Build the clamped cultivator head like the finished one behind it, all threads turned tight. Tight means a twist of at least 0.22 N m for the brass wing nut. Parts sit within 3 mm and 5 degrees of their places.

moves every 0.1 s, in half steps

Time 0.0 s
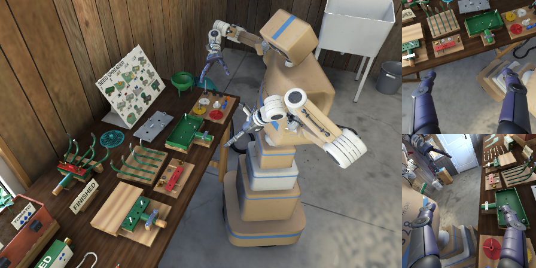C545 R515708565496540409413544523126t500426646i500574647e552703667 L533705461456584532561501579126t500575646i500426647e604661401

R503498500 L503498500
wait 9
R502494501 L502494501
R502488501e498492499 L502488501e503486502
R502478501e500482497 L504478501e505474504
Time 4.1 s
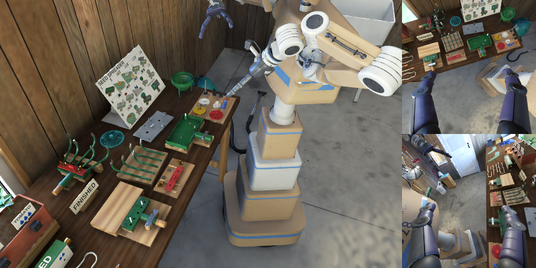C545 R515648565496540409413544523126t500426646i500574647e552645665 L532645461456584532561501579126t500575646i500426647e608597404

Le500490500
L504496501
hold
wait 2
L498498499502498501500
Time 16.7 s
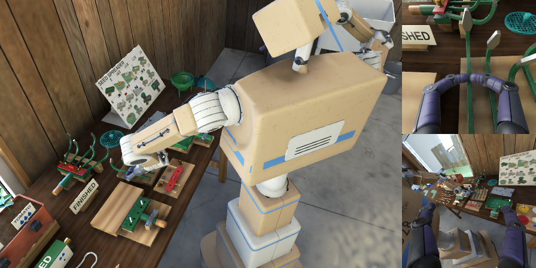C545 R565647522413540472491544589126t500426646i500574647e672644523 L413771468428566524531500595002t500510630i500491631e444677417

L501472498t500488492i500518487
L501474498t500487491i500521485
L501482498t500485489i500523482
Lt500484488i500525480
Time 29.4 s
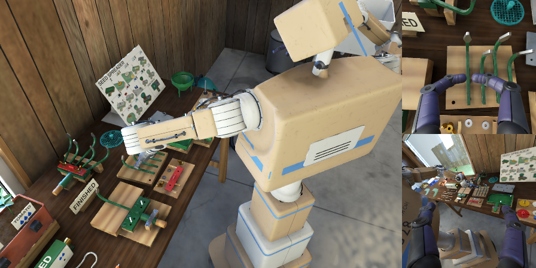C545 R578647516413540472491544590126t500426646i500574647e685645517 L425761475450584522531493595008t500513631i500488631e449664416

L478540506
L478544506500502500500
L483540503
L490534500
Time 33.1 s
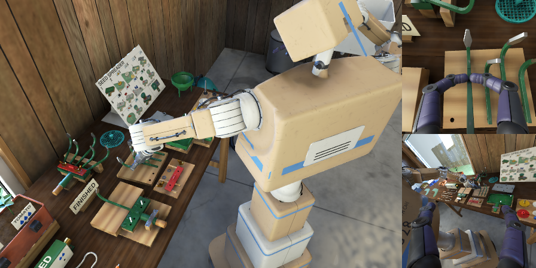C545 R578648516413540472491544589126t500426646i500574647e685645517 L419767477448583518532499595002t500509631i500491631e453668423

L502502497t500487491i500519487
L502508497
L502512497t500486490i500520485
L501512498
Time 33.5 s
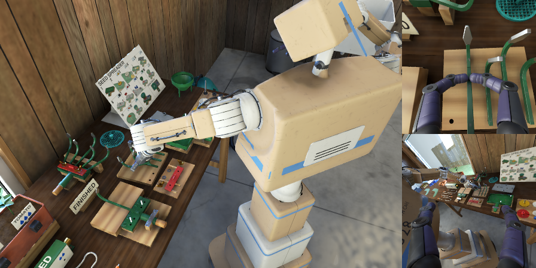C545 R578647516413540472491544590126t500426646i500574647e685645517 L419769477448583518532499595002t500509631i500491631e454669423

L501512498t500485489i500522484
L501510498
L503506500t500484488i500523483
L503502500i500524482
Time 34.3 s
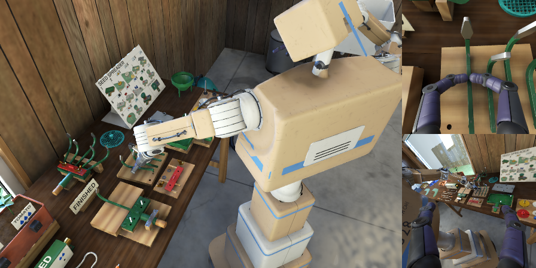C545 R578647516413540472491544590126t500426646i500574647e685645517 L419773477448583518532499595002t500509631i500491631e456671425

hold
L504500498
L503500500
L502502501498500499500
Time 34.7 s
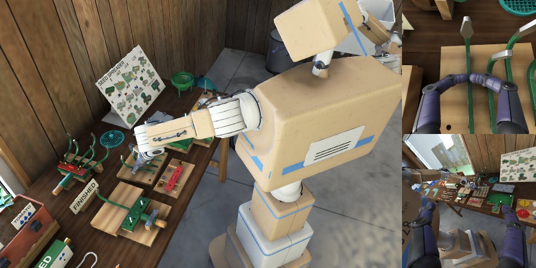C545 R578647516413540472491544590126t500426646i500574647e685645517 L420773477448583518532499595002t500509631i500491631e456672425

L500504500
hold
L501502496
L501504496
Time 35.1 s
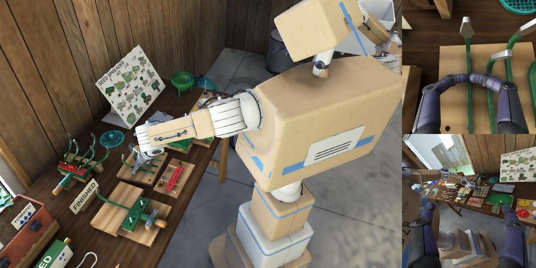C545 R578648516413540472491544589126t500426646i500574647e685645517 L419774477448584517532500595002t500509631i500491631e457672426

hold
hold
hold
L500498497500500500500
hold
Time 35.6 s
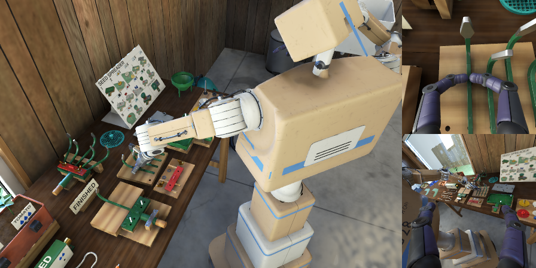C545 R578648516413540472491544589126t500426646i500574647e685645517 L419774477448584518532500595002t500509631i500491631e457672426

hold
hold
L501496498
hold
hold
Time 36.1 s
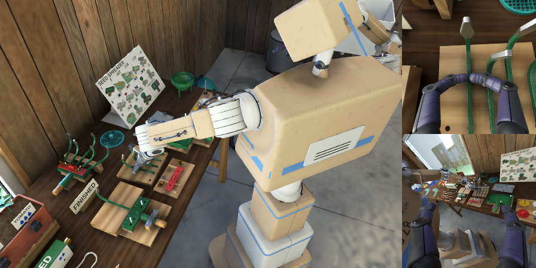C545 R578647516413540472491544589126t500426646i500574647e685645517 L419774477448584517532500595002t500509631i500491631e457672426

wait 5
Lt500485488i500523484
Lt500494496i500510495
Lt500501500i500499500
Lt500503500i500497500
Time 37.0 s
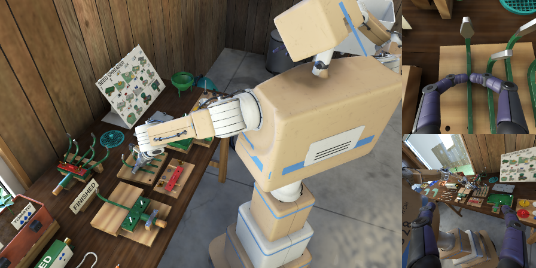C545 R578647516413540472491544590126t500426646i500574647e685645517 L419774477448584517532500595002t500509631i500491631e457672426

Lt500504500i500496500
Lt500503500i500497500
Li500499500
Lt500500499
Lt500499499
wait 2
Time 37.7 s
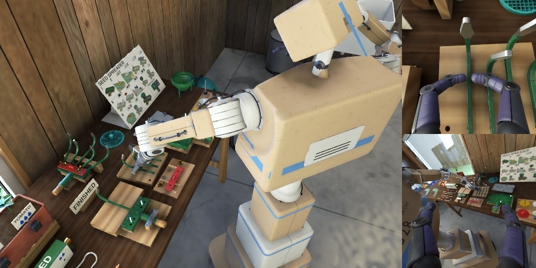C545 R578647516413540472491544590126t500426646i500574647e685645517 L419774477448584517531500595008t500512630i500488631e457672426

L499504494506500499500
L498510493508500499500i500501499
L496508492510500497500
L498504496507502498500
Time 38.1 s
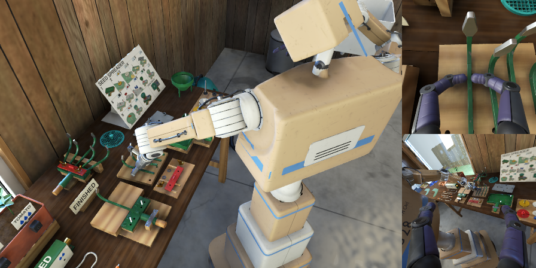C545 R578647516413540472491544590126t500426646i500574647e685645517 L419776477449583522531494595007t500512630i500488631e456673424

L500500497
L501498498
hold
Li500500501
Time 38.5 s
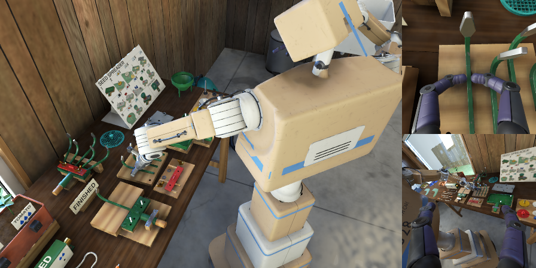C545 R578648516413540472491544589126t500426646i500574647e685645517 L419776477450583523532494595006t500512630i500489630e456673423

L501498498502498501500t500496500i500504500
L501496498502496501500
L498496499503496500500t500500499i500501500
Lt500495496i500510494
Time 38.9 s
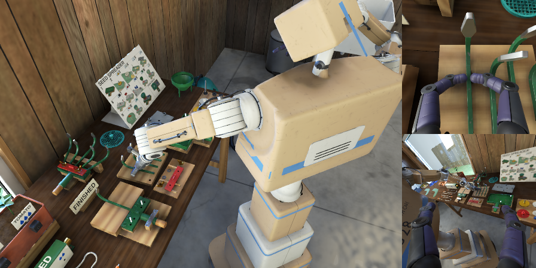C545 R578648516413540472491544589126t500426646i500574647e685645517 L418776477449583523530493595004t500511630i500490631e456673423

L498498499500498500500t500490492i500517488
Lt500493495i500512492
Lt500493496
L501496498493500502500i500511493
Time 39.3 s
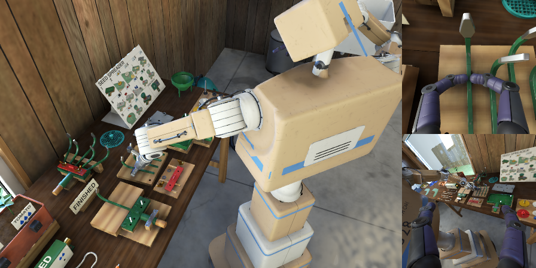C545 R578648516413540472491544590126t500426646i500574647e685645517 L418776477449583522529493595003t500510629i500491630e456673424

L503492500486500505500t500494497
L502490501
L500488500t500493496i500512493
L500486497
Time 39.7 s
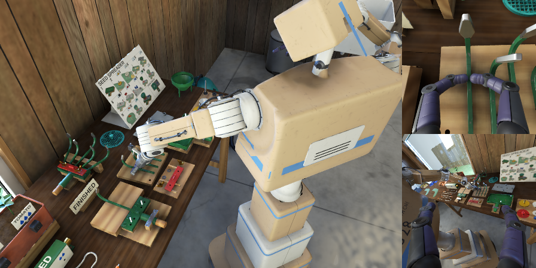C545 R578648516413540472491544589126t500426646i500574647e685645517 L418774477447583517530499596003t500510629i500491630e457673426

L500482497t500491495i500514491
L501476498t500489494i500517489
L501474498t500488493i500519487
L500472500t500486491i500522484
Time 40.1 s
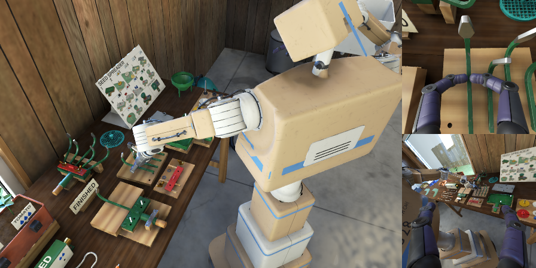C545 R578648516413540472491544589126t500426646i500574647e685645517 L418770477447583517530499596002t500509630i500490630e455670425

L500474497t500488492i500520486
L502482497t500491494i500515490
Lt500492495i500514491
Lt500491494i500516489
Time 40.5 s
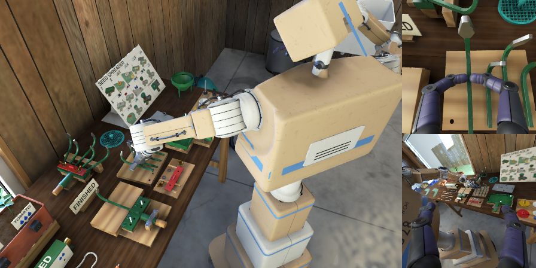C545 R578647516413540472491544590126t500426646i500574647e685645517 L418768477447583517530499596002t500509630i500491631e453668423

Lt500489493i500519487
L501492498t500487490i500522483
L501468498t500485489i500524481
L501440498t500484488i500525480
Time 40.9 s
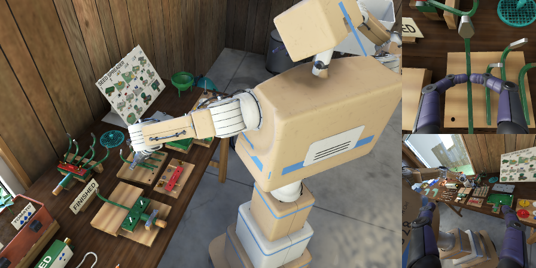C545 R578648516413540472491544589126t500426646i500574647e685645517 L418764477447583517530499596002t500509630i500490631e452667422

L501416498t500483488i500526479
L502404494
L504400478498508499500
L507408456497516498500
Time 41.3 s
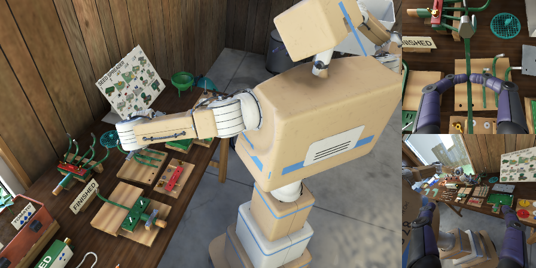C545 R578648516413540472491544589126t500426646i500574647e685645517 L419745474448583519533499594002t500509630i500490631e446657415

L511438424496528495500
L516468400498536493500
L519490385496540492500
L521502386495540494500
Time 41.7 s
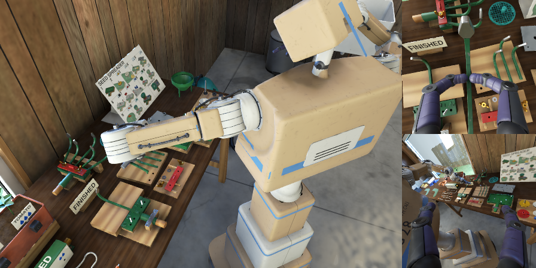C545 R578647516413540472491544590126t500426646i500574647e685645517 L422740454457586528555500584002t500509630i500490631e443645393

L520524398496538495500
L515546415498534496500
L509564447500522497500
L504570474
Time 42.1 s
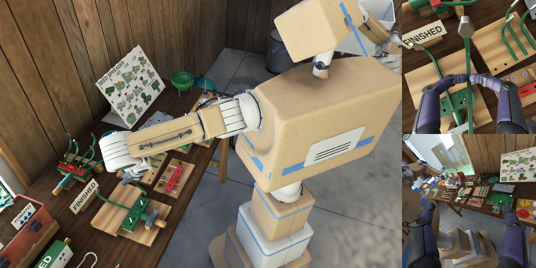C545 R578647516413540472491544590126t500426646i500574647e685645517 L424751440466587535570500571002t500509630i500490631e445641382

L504564491
L502546497
L504524498
hold
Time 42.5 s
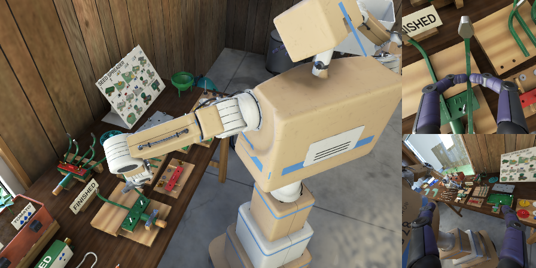C545 R578647516413540472491544590126t500426646i500574647e685645517 L424759440466587535570499571002t500509630i500490631e445648387

L504498498
hold
L502498501
L495506506
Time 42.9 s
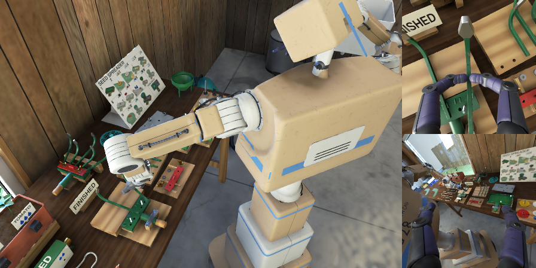C545 R578647516413540472491544590126t500426646i500574647e685645517 L424760440466587535570499571002t500509630i500490631e445649387

L491514513500502500500
L487518515
L487518515
L489514512500500503500
